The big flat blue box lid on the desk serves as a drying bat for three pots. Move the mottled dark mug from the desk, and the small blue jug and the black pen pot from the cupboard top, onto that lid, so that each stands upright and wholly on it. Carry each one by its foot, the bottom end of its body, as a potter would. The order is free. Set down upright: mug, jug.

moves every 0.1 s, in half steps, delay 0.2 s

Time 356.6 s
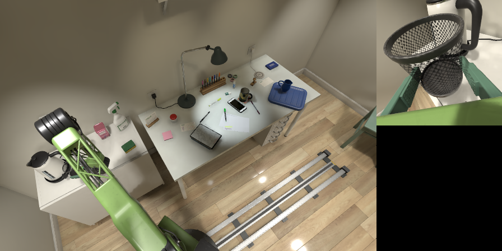C556 R289808371407538502502500600079e352668363

B491476468
B489472463
B488468458
B488463453
B488458448
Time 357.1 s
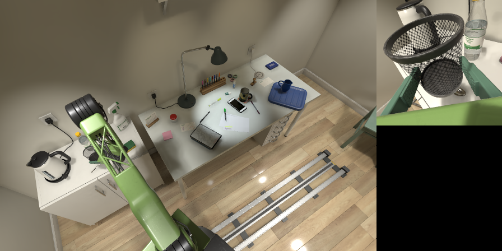C556 R318808399408538513514500599079e377668382

B488453444
B489448441
B491444437
B493440434
B496436432
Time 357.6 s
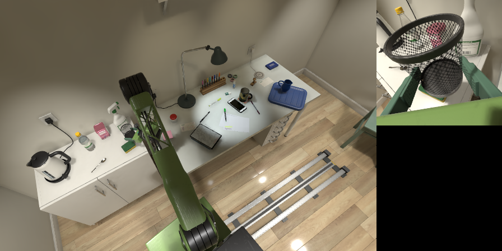C556 R369808439412538530532500595079e428668413

B499433430
B502431428
B507430427
B511430426
B515430426
